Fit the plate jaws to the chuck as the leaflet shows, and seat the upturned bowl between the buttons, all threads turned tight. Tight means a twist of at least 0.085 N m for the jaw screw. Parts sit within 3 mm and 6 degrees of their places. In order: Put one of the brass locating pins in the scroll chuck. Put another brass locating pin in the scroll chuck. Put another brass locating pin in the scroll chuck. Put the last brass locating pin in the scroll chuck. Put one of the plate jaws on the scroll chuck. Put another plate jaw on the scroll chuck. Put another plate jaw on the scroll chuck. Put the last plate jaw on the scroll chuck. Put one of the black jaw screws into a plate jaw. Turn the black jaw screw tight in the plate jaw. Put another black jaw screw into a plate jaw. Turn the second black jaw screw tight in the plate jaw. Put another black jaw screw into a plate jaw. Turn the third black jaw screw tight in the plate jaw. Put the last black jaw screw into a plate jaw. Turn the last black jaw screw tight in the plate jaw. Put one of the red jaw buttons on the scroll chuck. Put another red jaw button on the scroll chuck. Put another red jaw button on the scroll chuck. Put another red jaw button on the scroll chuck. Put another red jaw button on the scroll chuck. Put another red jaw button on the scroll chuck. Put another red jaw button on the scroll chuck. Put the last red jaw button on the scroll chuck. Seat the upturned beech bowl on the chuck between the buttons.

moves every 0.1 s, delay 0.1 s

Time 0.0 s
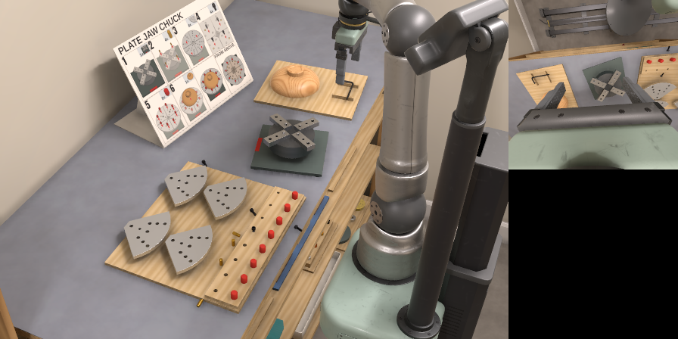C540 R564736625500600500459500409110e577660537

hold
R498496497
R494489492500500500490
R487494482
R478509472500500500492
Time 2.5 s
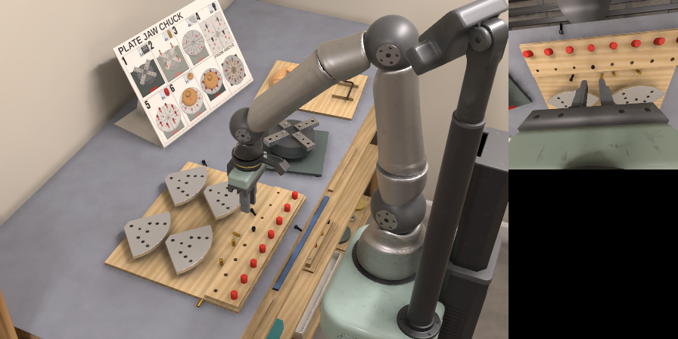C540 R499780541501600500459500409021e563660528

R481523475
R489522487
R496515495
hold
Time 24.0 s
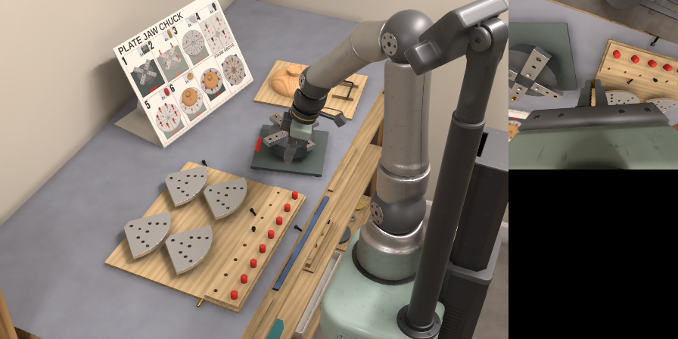C540 R527776590472596501494499400007e576659531

R523492535499488523500
R523494536499488524500
R520500531499490521500
R512510518499494512500
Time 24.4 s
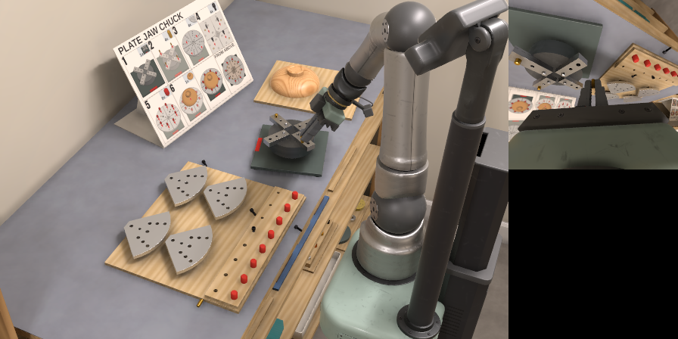C540 R539773607438578492513500401007e579663551

R504515507500498505500
R500509501
R500503500500500500500
hold
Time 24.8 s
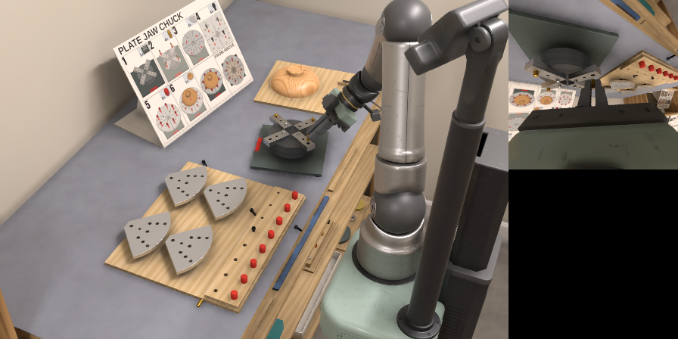C540 R541777610433573489516501401007e579665557

hold
hold
hold
hold
R500502499500500497500
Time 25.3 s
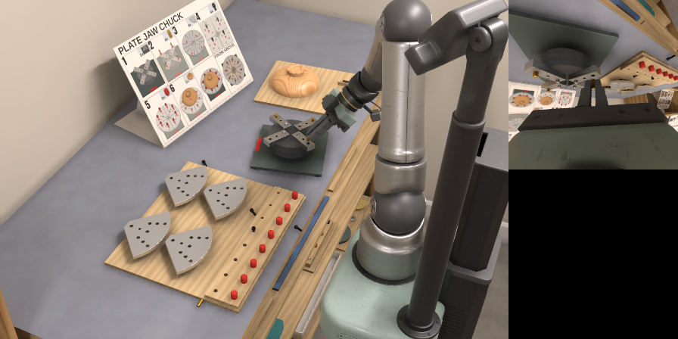C540 R541777610433573489516500401007e579665557

R500504500501500495500
R500506500
R501507500
R500505500500500499500
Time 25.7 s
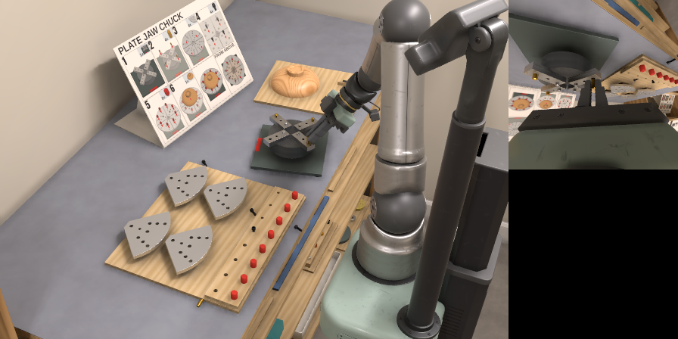C540 R541779610436576490516500401007e578665557

hold
R500500499
hold
R500500500499499500510
hold
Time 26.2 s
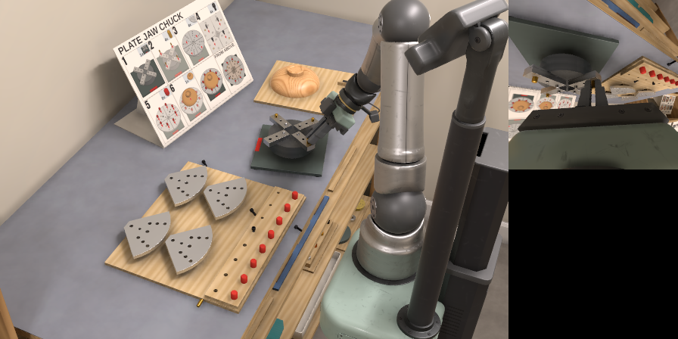C540 R541780610437577490516500401007e578666557

R500500500500500500500
hold
hold
hold
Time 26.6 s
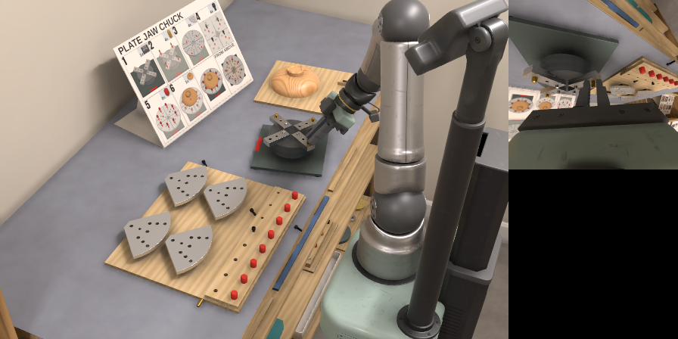C540 R541780610437577489517500401017e578666558

hold
hold
R498489497500499499500
R496479492501498497500
R488484477502495491500
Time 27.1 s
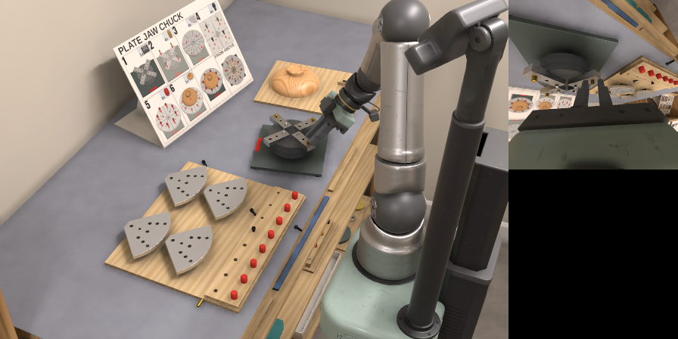C540 R541778610437577489517500401017e578665556

R479496462503492485500
R475502456505490483500
R476504455506489482500
R476505456506489482500
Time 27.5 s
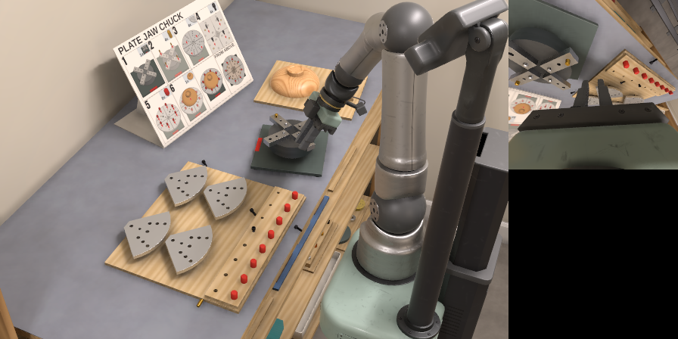C540 R533774595455588487528500404017e576660539

R475505456506489483500
R476506456507490484500
R476506456508490484500
R476505456508490484500
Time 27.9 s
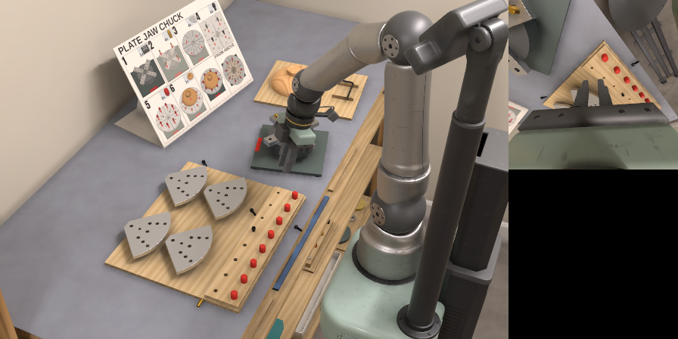C540 R521777573485599492545500411017e574658527

R476505457509490484500
R477505457510490485500
R477505457510490486500
R476505457511491486500
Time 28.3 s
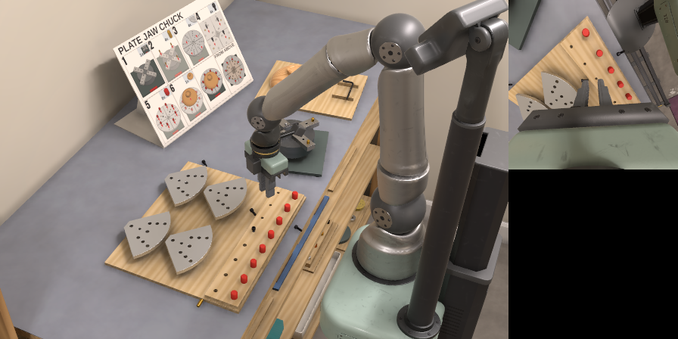C540 R511779556506600504558500418017e569659527

R476506457511491487500
R476506457511490487500e453514509
R476506457512490487500
R476506458513491488500
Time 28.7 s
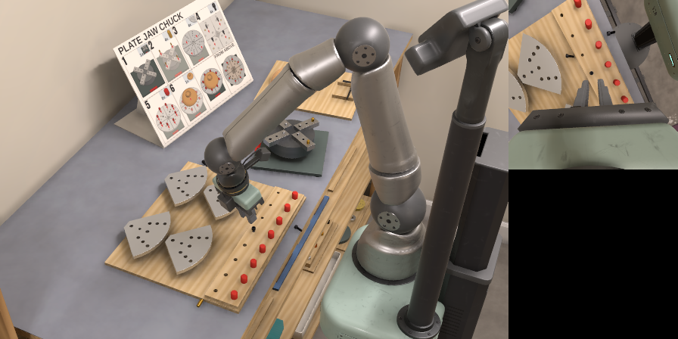C540 R499782535526593526571500429017e545666531

R477505456513490489500
R477505457513490489500
R476506457514490490500
R476506457515490490500
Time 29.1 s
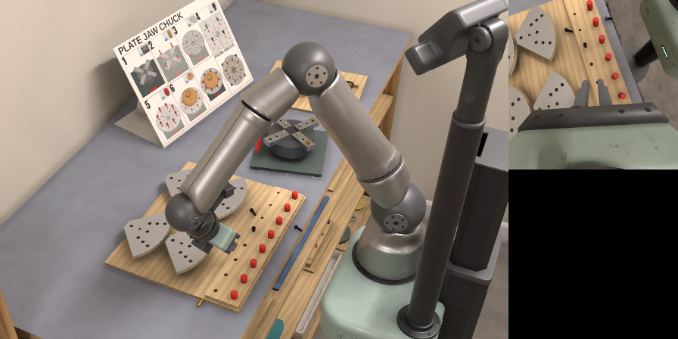C540 R490784518535582546579500439017e527675526

R477506457515490490500
R477509458515490491500
R479512461514490493500
R486517474510493496500
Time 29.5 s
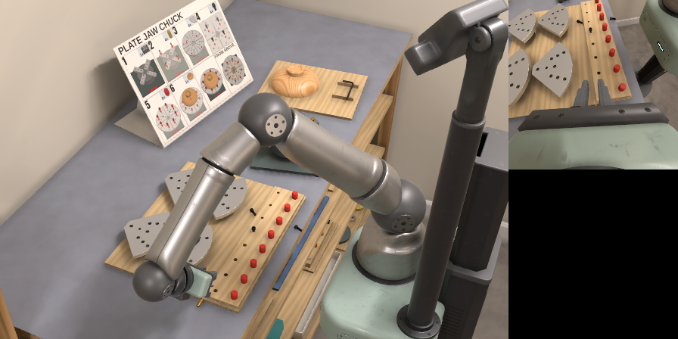C540 R480787499537563568588500452017e508693508

R494519489505497498500
R498513498
hold
hold
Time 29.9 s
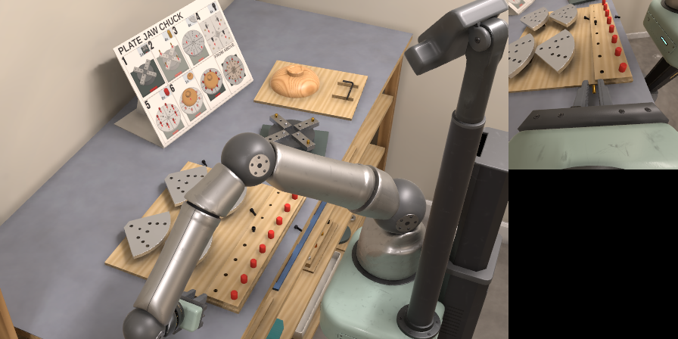C540 R476793491536554576591500458017e502704498

hold
hold
R500506500500499500500
R500512500500498500500
